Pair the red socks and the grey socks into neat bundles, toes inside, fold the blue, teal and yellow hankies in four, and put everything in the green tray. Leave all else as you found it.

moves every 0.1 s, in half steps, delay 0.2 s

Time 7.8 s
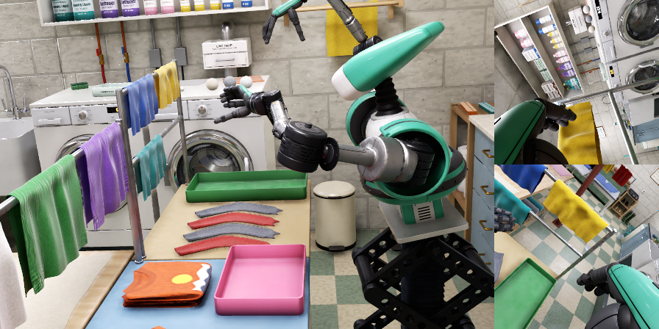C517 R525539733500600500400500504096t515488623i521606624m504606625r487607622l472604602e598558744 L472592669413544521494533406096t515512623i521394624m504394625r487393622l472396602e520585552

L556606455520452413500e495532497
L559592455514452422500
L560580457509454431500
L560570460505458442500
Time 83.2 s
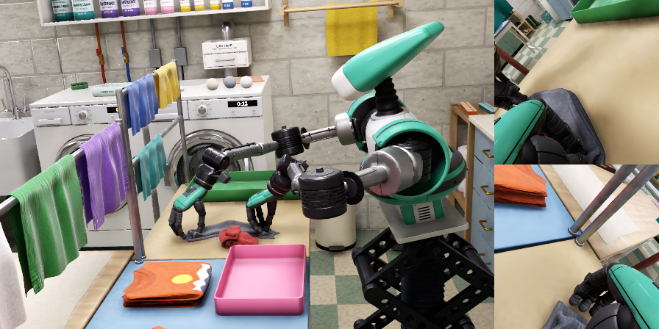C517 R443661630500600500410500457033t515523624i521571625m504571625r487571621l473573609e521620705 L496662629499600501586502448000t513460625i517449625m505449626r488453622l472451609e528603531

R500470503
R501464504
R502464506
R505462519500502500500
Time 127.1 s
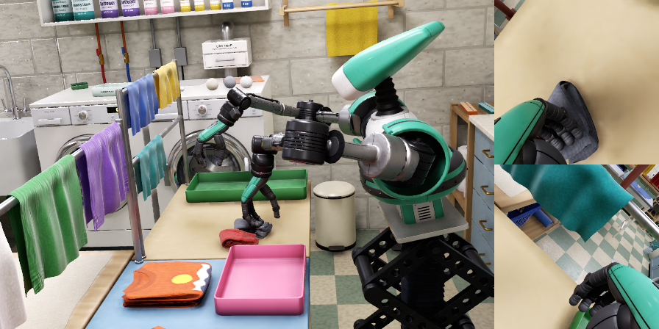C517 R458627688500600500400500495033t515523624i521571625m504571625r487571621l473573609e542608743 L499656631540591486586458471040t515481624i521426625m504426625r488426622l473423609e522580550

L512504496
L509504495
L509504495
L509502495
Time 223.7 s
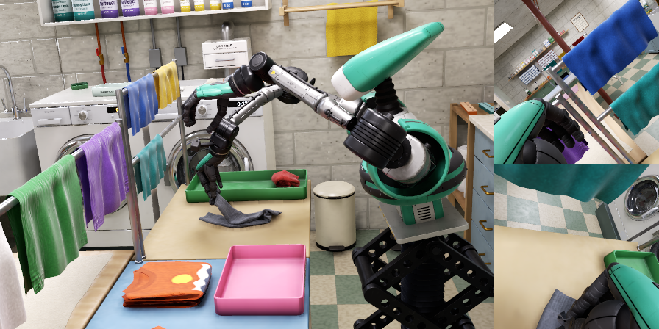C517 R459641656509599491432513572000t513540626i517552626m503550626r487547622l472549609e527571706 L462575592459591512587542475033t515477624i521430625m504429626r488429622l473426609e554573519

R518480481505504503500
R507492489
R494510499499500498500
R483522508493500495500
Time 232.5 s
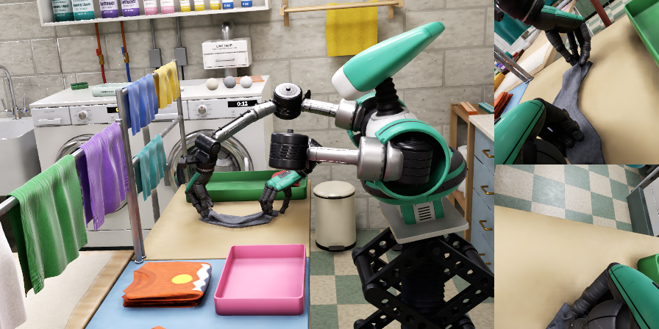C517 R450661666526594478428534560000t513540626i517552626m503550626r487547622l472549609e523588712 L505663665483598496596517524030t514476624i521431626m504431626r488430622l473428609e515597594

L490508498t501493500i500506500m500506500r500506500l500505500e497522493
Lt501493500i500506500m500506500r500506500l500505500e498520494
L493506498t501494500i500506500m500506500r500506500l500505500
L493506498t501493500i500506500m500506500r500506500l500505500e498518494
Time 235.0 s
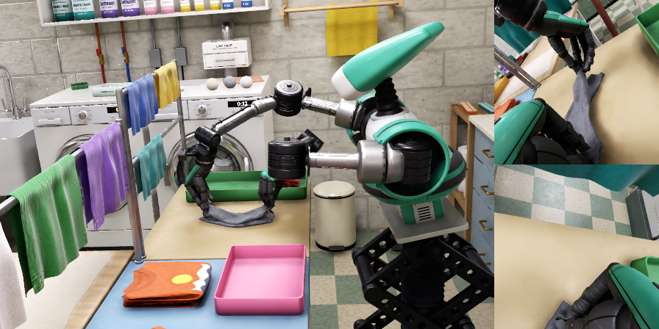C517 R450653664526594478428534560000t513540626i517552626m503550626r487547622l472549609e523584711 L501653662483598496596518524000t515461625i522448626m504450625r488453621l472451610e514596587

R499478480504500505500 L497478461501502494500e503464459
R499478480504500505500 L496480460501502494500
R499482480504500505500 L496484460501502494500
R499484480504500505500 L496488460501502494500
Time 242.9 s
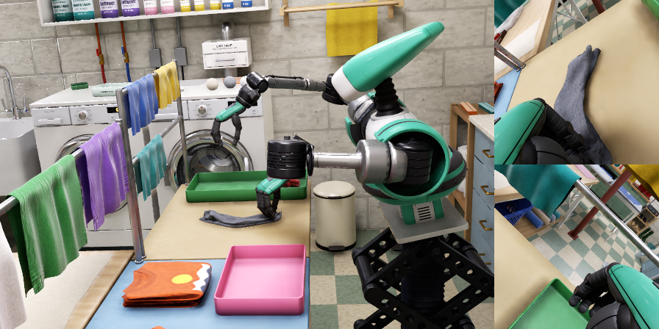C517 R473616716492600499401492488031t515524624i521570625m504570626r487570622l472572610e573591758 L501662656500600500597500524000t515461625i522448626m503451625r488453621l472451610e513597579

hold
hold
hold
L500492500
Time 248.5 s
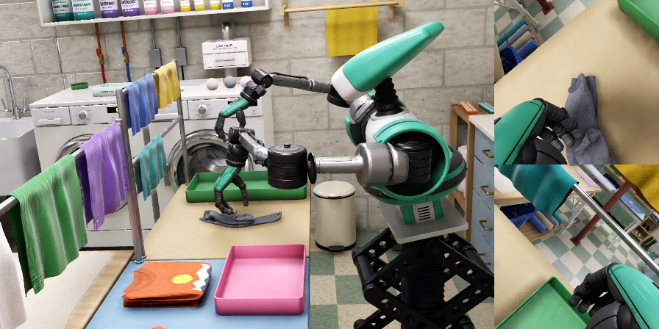C517 R474615717492600499401492486031t515524624i521570625m504570626r487570622l472572610e575592758 L477652654531595499595469496036t515478624i521427625m504428625r487427621l472425609e513599572

L511488501500494510500
hold
hold
hold
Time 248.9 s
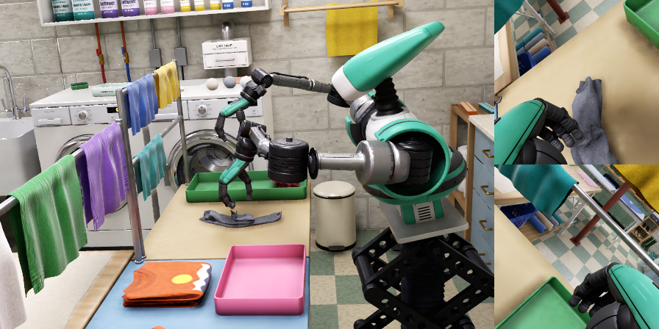C517 R474615717492600499401491486031t515524624i521570625m504570626r487570622l472572610e575592758 L479649655524597500597476500036t515478624i521427625m504428625r487427621l472425609e513596571

L518500501501496507500
L537502504500490513500
L553504506500486516500
L559508506498486517500
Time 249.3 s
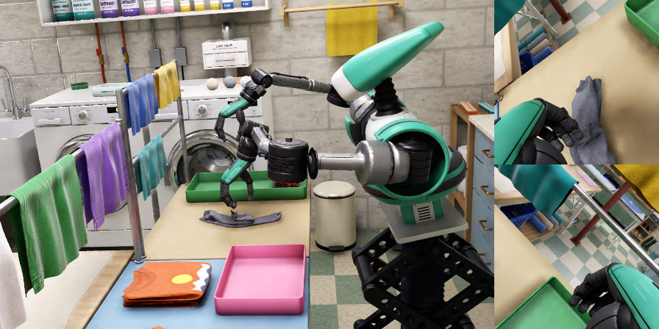C517 R474615717492600499401492486031t515524624i521570625m504570626r487570622l472572610e575592758 L482650655520598501598480503036t515478624i521427625m504428625r487427621l472425609e513595571

L557510508498486514500
L552510507497486512500e500490523
L546514506499488511500
L542516507498488510500
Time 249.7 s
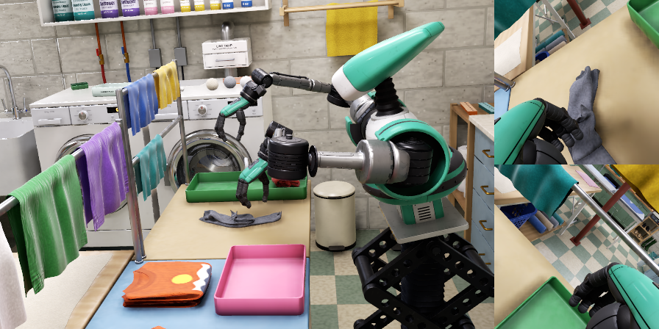C517 R474615717492600499401492486031t515524624i521570625m504570626r487570622l472572610e575592758 L493652657509600501599491513036t515478624i521427625m504428625r487427621l472425609e513594574

L536520507498490507500
L532520505498490507500
L524520504498492507500
L518518503498494507500
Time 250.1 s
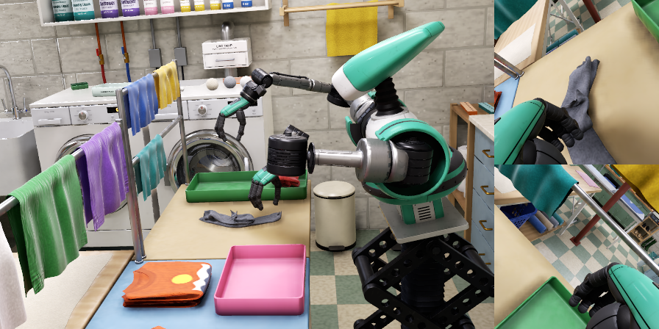C517 R474615717492600499401492486031t515524624i521570625m504570626r487570622l472572610e575592758 L501655658503600501598497521036t515478624i521427625m504428625r487427621l472425609e513595579

L512518503498496504500
L508516501500496503500
L504516502
L503514500498498501500
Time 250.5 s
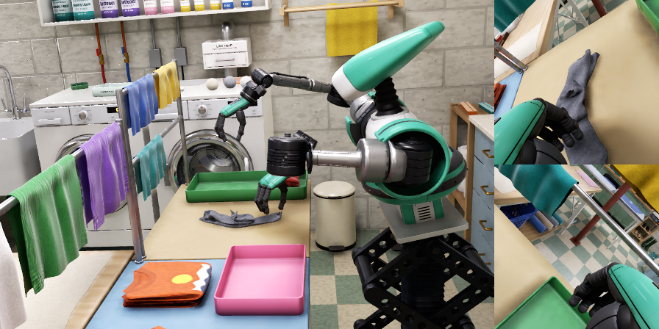C517 R474615717492600499401492486031t515524624i521570625m504570626r487570622l472572610e575592758 L503660659499600500597501525036t515478624i521427625m504428625r487427621l472425609e513597582

hold
hold
L500500500
hold
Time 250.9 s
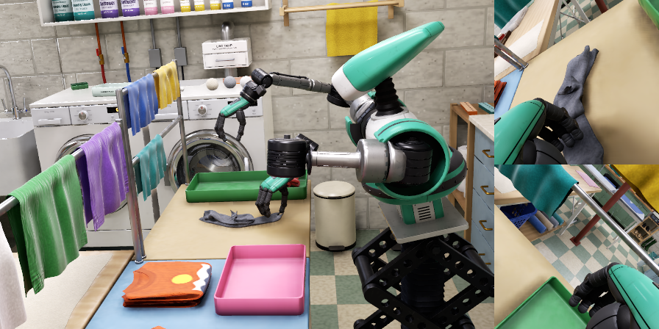C517 R474615717492600499401492486031t515524624i521570625m504570626r487570622l472572610e575592758 L504661659498600499597502526036t515478624i521427625m504428625r487427621l472425609e513598584

hold
L503500500
L506504501
L507506502
L507508502
L503508500
L502508499
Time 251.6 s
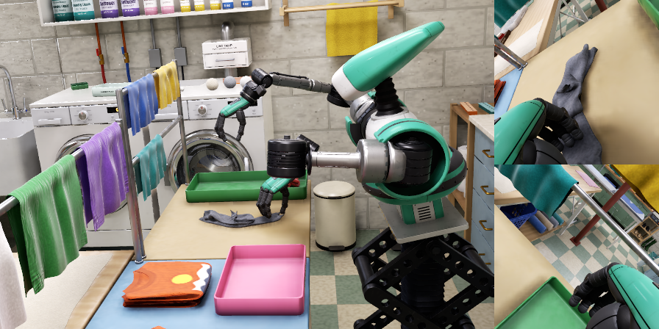C517 R474615717492600499401492486031t515524624i521570625m504570626r487570622l472572610e575592758 L504662659498600499597502526036t515478624i521427625m504428625r487427621l472425609e513598584

L500508500
L500508500e500498503
Le500496500
hold
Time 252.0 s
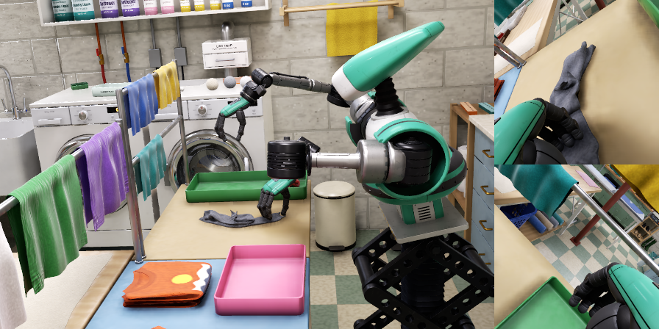C517 R474615717492600499401492486031t515524624i521570625m504570626r487570622l472572610e575592758 L505664659498600499597502526036t515478624i521427625m504428625r487427621l472425609e513599584

Li500500501
Li500501501
Lt500498500m500502500r500503500l500503500
L499504498t500496500i500505500m500505500r500505500l500505500
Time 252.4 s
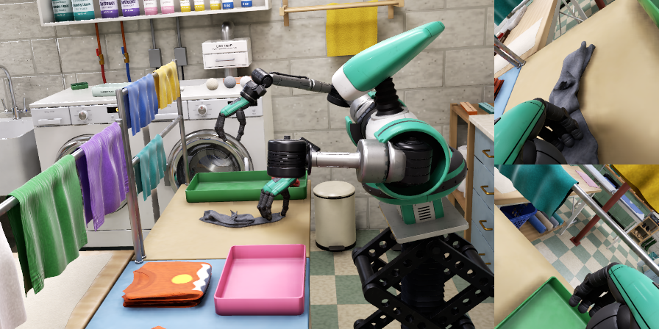C517 R474615717492600499401491486031t515524624i521570625m504570626r487570622l472572610e575592758 L505664659498600499597502526036t515478624i521428625m504428625r487427621l472425609e513598585

L497504500t500496500i500506500l500505500
L496504498t500496500i500506500m500505500r500505500l500505500
L497504500502500499500t500497500i500506500m500505500r500505500l500505500
L499504498t500497500i500506499m500505500r500505500l500505500
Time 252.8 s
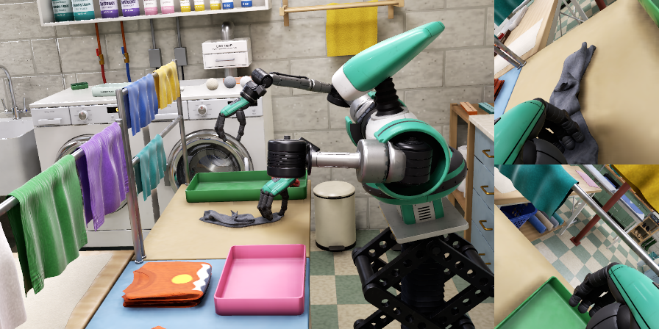C517 R474615717492600499401492486031t515524624i521570625m504570626r487570622l472572610e575592758 L504664659498600499597502526026t515474624i521433626m504433625r487433621l472431609e513598584

L499504498t499496500i500506499m500505500r500505500l500505500
L496504498i500505500m500505500r500505500l500505500
Lt500496500i500504500m500504500r500505500l501505500
L496504498t500496500i500504500m500504500r500505500l501505500
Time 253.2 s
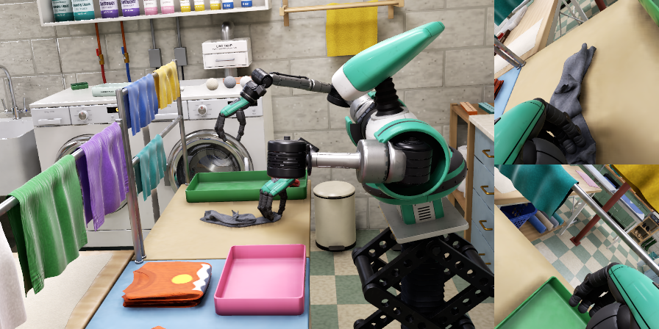C517 R474615717492600499401492486031t515524624i521570625m504570626r487570622l472572610e575592758 L503664659498600500597502526016t515470624i521439625m504440625r487440622l472438609e513598584

Lt500496500i500505500m500504500r500505500l500505500
L497504500t500496500m500504500r500505500l500505500
L499504498t500495500i500505500m500504500r500505500l500505500
L499504498t500495500i500505500m500504500r500505500l500505500
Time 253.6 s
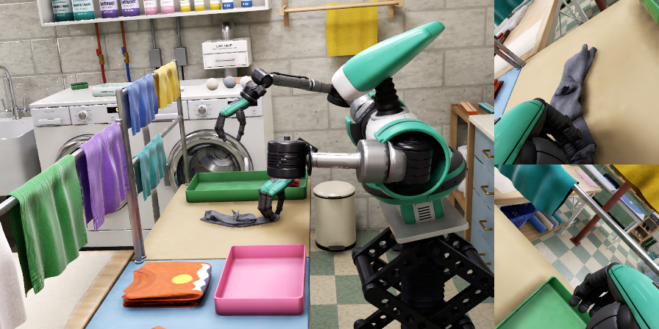C517 R474615717492600499401491486031t515524624i521570625m504570626r487570622l472572610e575592758 L502664659498600500597502526006t515466624i521445625m504445625r487446622l472444609e513598583

L499504498t500495500i500505500m500504501r500505500l500505500
Lt500494500i500506499m500504500r500504500l500504500
Lt500493500m500505500
Lt500492497i500505498m500502499
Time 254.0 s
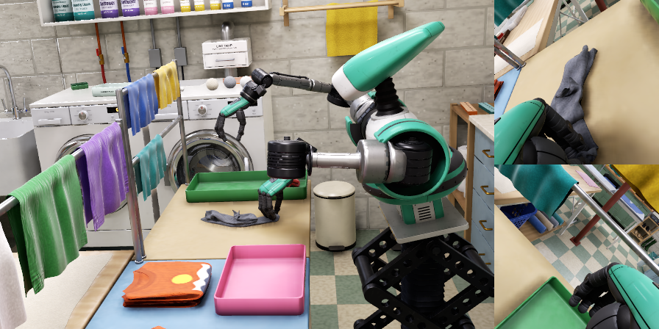C517 R474615717492600499401491486031t515524624i521570625m504570626r487570622l472572610e575592758 L502664658498600500597502526000t515463625i521448626m504449625r487452622l472450609e513598583

Lt501483494i499510496m501504498
Lt502475490i499515494m501506497
Lt503473489i498516494m501507497
hold
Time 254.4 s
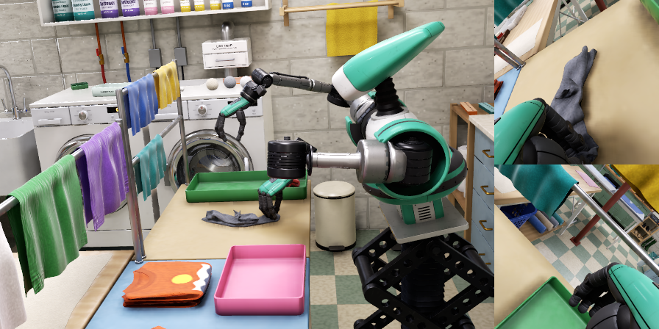C517 R474615717492600499401491486031t515524624i521570625m504570626r487570622l472572610e575592758 L502664658498600500597502526000t515462625i522449626m504451625r487453622l472451609e513598583

Li494513494
L499500498i494511495
L499492498499500498500i496513495
L496484498500502497500t505474490
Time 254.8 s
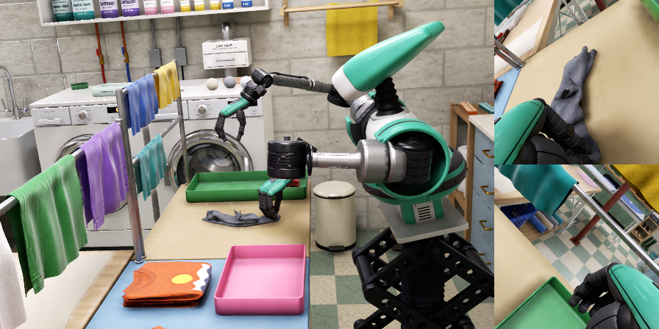C517 R474615717492600499401491486031t515524624i521570625m504570626r487570622l472572610e575592758 L502664658498600500597502526000t513462625i521450625m505451625r487453622l472451609e513598583

L494476499
L492474499500502497500
L492474499500502497500
L489474499501502494500
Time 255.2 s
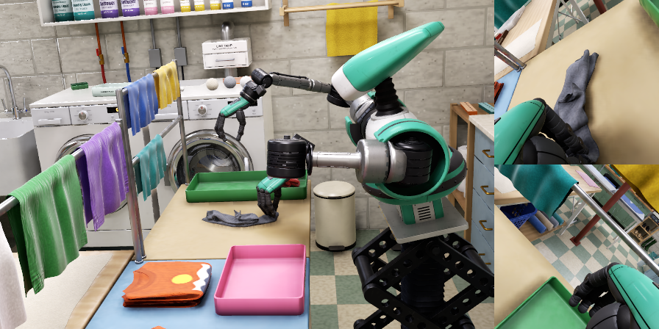C517 R474615717492600499401492486031t515524624i521570625m504570626r487570622l472572610e575592758 L501660658500600500597500525000t512462625i519450625m505450626r487453622l472451609e513597581

L486472498501504494500e500486484
L482470497502504493500e502482486
L479470496502504493500
L475472497502506493500
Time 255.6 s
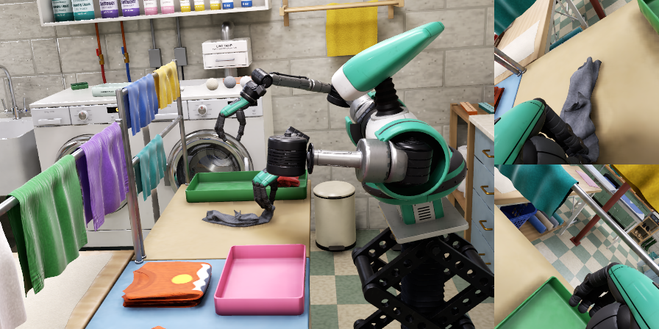C517 R474615717492600499401492486031t515524624i521570625m504570626r487570622l472572610e575592758 L498654658504600501597496522000t512462625i519450625m505450626r487453622l472451609e513594579

L473476498501508492500
L469480497502508490500
L466482496504508489500
L465488495503510488500
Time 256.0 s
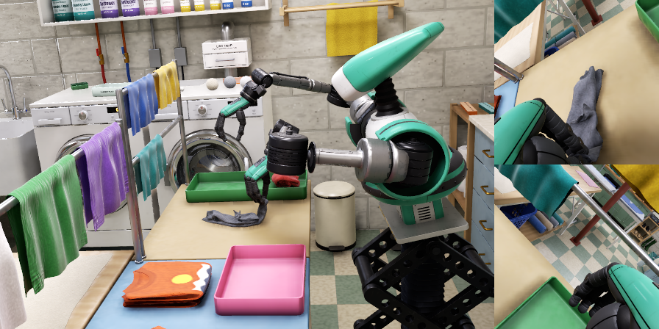C517 R474615717492600499401491486031t515524624i521570625m504570626r487570622l472572610e575592758 L492649657511599502598489517000t512462625i519450625m505450626r487453622l472451609e513593575

L463492496501510489500
L461500496500510487500
L462506497502510486500
L463510496503510488500
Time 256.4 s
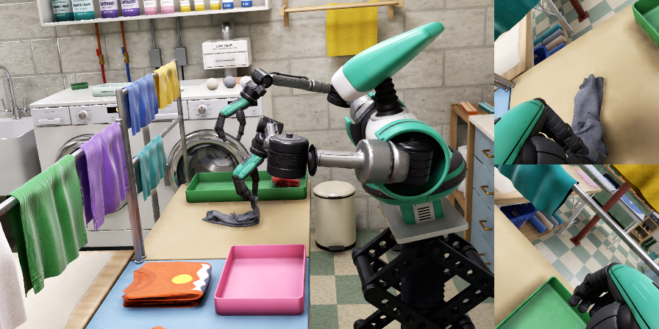C517 R474615717492600499401491486031t515524624i521570625m504570626r487570622l472572610e575592758 L484648656521598501597479510000t512462625i519450625m505450626r487453622l472451609e513594573

L466512496501510489500
L469516497501510489500i500515494
L473520498501508492500
L478520498501506492500e499508506
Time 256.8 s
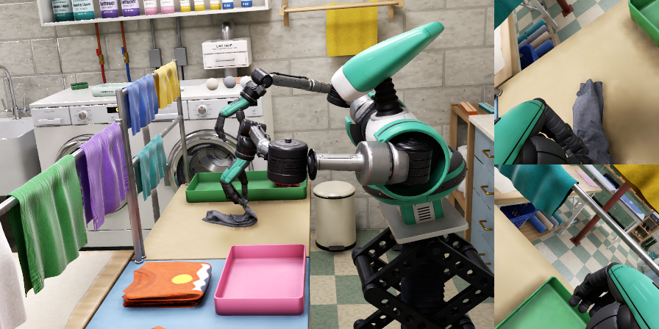C517 R474615717492600499401492486031t515524624i521570625m504570626r487570622l472572610e575592758 L478650655528596501596472503000t512462625i519450625m505450626r487453622l472451609e513598573

L483522498499506493500
L486522498499506493500
L489522499501504494500
L489520499501504494500
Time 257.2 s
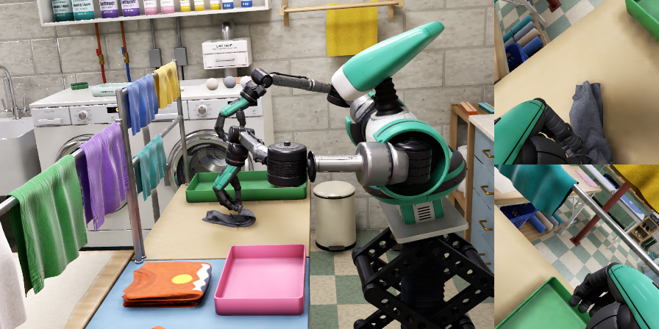C517 R474615717492600499401491486031t515524624i521570625m504570626r487570622l472572610e575592758 L475655655534594499594466499000t512462625i520450626m505450626r487453622l472451609e513600575

L492518499501504494500
L496512501
hold
hold
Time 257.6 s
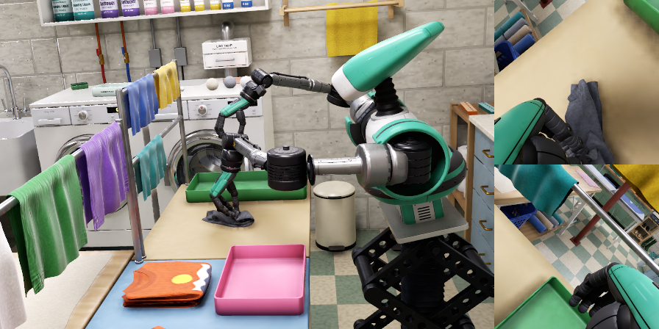C517 R474615717492600499401492486031t515524624i521570625m504570626r487570622l472572610e575592758 L473658655537593499593463496000t512462625i520450626m505450626r487453622l472451609e512602576

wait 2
Lt505475490i500513494m500506496r500499500l500499500
Lt504487495i501503499m499498499r499492501l499493501
Lt503506499i501487501m499486500r499479502l498481501
Lt502516499i500480501m500482500r499479500l499480500
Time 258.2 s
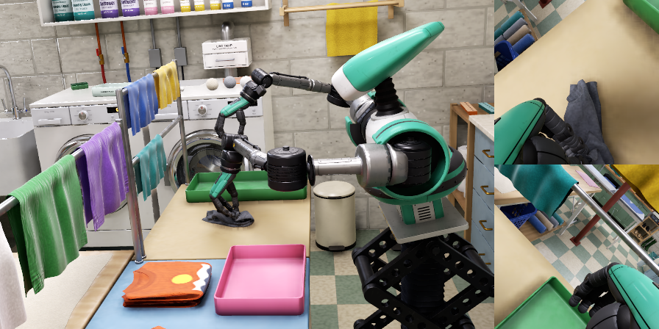C517 R474615717492600499401492486031t515524624i521570625m504570626r487570622l472572610e575592758 L473658655537593499593463497000t513462625i521449626m504449626r487451622l472449610e512602576

Lt502520500i499479500m500485499r501487499l501484499
Lt500513500i500488499m500490500r501492499
Lt500504500i500496499l501495499
hold
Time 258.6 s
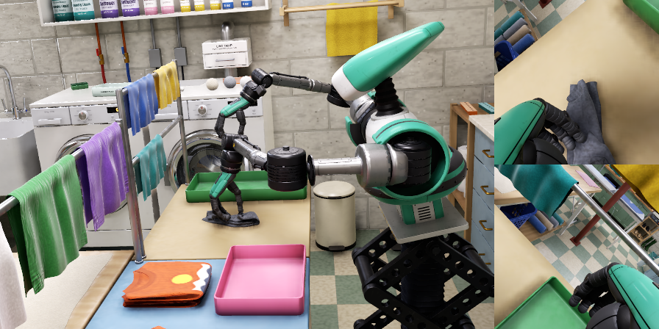C517 R474615717492600499401492486031t515524624i521570625m504570626r487570622l472572610e575592758 L473658655537593499593463497035t515479624i521428626m504430625r487430622l472428609e512602576

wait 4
L500498500
L500496500
hold
L502496499
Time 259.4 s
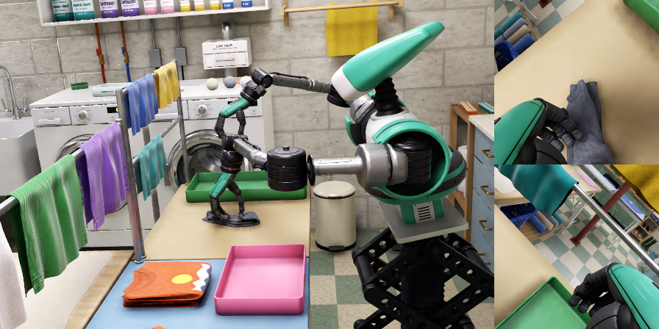C517 R474615717492600499401492486031t515524624i521570625m504570626r487570622l472572610e575592758 L473658655537593499593463497036t515479624i521427626m504428626r487427622l472425609e512602576

hold
L500494500499502506500
L500494500500502513500
L503494500502504519500
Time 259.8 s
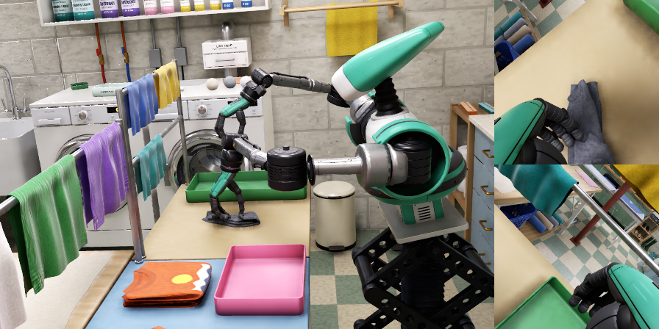C517 R474615717492600499401492486031t515524624i521570625m504570626r487570622l472572610e575592758 L473658655536593498593464496036t515479624i521427626m504428626r487427622l472425609e513602576

L504494499503506523500
L502494499502506524500
L500496500500506523500
L496498501502506522500e502488486
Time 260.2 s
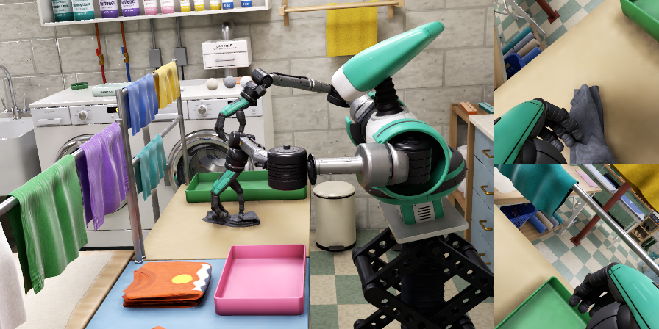C517 R474615717492600499401492486031t515524624i521570625m504570626r487570622l472572610e575592758 L473657655523597499597477493036t515479624i521427626m504428626r487427622l472425609e513600572

L493500501503508520500
L488500502502508519500
R500498500 L487502503503506516500
L485500504503508513500
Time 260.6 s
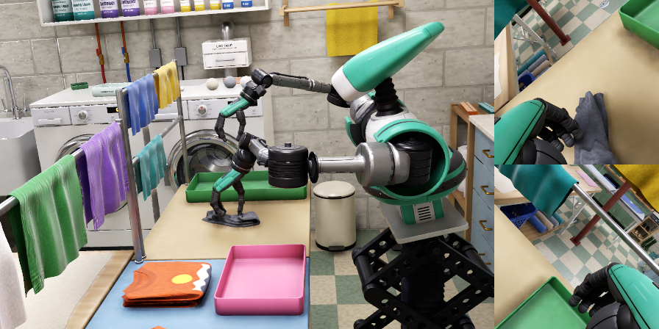C517 R474615717492600499401492486031t515524624i521570625m504570626r487570622l472572610e575592758 L471656655508600499599492488036t515479624i521427626m504428626r487427622l472425609e513599569

L485500504502510509500
L483500504501512504500
L481498505501514502500
L481496508500516500500
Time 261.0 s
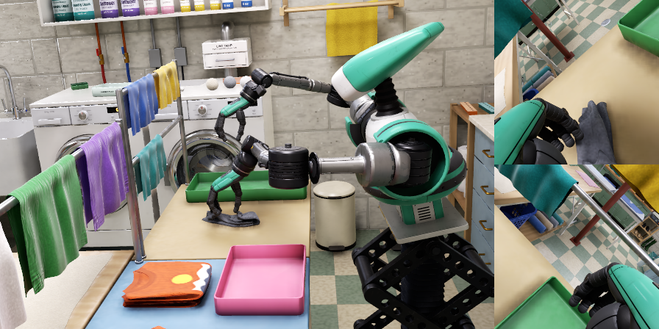C517 R474615717492600499401491486031t515524624i521570625m504570626r487570622l472572610e575592758 L467656656500600500598500482036t515479624i521427626m504428626r487427622l472425609e513599568

L480494511500518500500
L482494512500520500500
L485494510502518499500
L491496505
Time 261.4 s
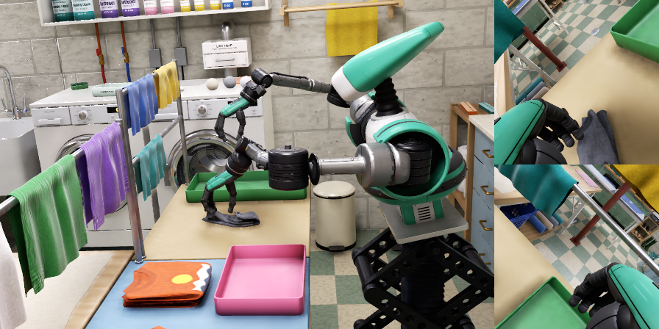C517 R474615717492600499401492486031t515524624i521570625m504570626r487570622l472572610e575592758 L463656658500600500595500470036t515479624i521427626m504428626r487427622l472425609e513600569

L497498500501504502500
hold
L500500500
hold
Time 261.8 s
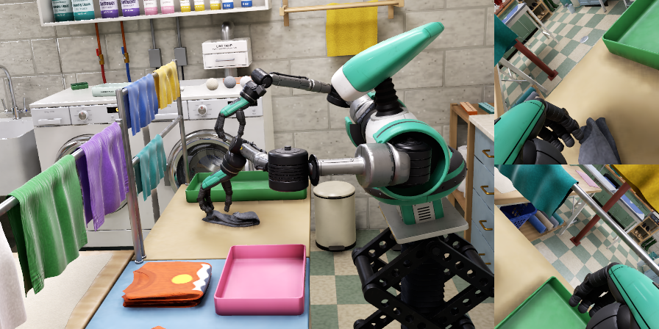C517 R474615717492600499401492486031t515524624i521570625m504570626r487570622l472572610e575592758 L462655658500600500593500463036t515479624i521427626m504428626r487427622l472425609e513601568

L497498505499504498500
L489496509499512498500
L486494514499516498500
L485494517499518498500e500496516
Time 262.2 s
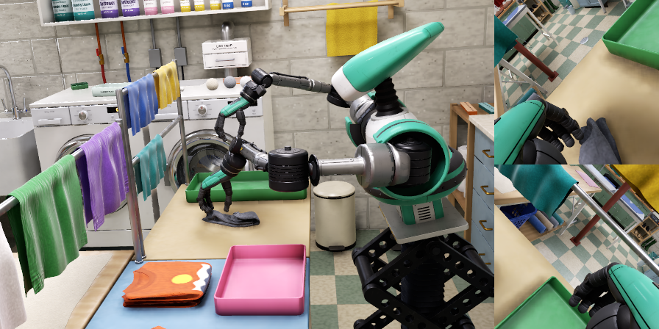C517 R474615717492600499401492486031t515524624i521570625m504570626r487570622l472572610e575592758 L461655659500600500592500462036t515479624i521427626m504428626r487427622l472425609e513601570

L485492520499518496500
L485492520499518496500
L487494518499516496500
L488496517499514498500
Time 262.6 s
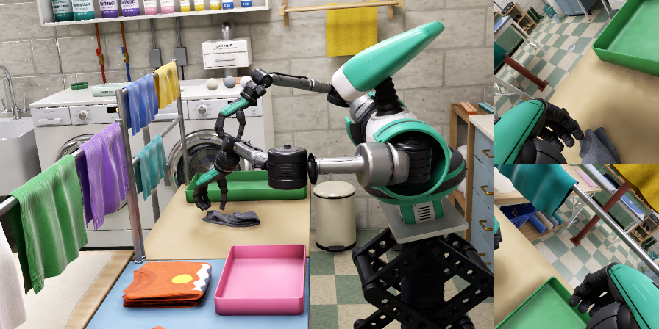C517 R474615717492600499401491486031t515524624i521570625m504570626r487570622l472572610e575592758 L458654663503600498587497450036t515479624i521427626m504428626r487427622l472425609e513601574

L487500513497512497500
L490502510497510497500
L491506508499508498500
L492510509499508498500
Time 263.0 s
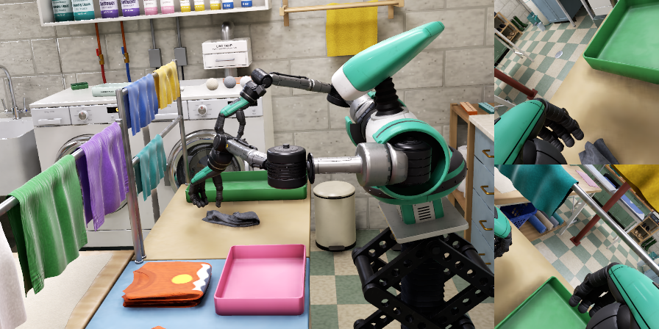C517 R474615717492600499401492486031t515524624i521570625m504570626r487570622l472572610e575592758 L455654666505600496581494442036t515479624i521427626m504428626r487427622l472425609e513602578

L492514506499506498500
L494518505499504498500
L495514504499502498500
L498506501
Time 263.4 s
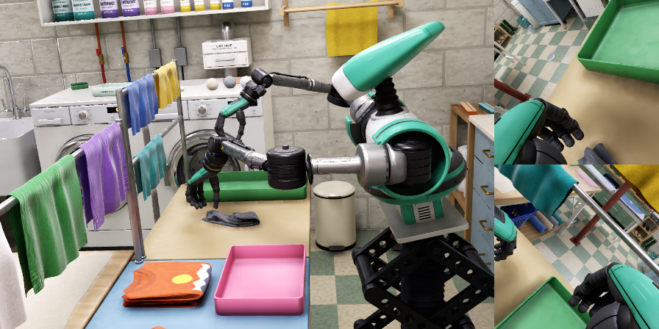C517 R474615717492600499401492486031t515524624i521570625m504570626r487570622l472572610e575592758 L454656667506600495578492438036t515479624i521427626m504428626r487427622l472425609e513604581

L500500500
hold
hold
L502502499
